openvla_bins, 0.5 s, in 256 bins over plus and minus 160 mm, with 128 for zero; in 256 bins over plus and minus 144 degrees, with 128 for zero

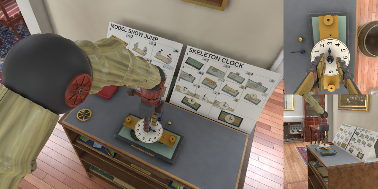R 30 124 892, -1 63 77, -45 69 -57, 28. Base. Camera 895, 1 -64 -77

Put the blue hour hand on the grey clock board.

128 132 133 128 128 128 55 128 128 128
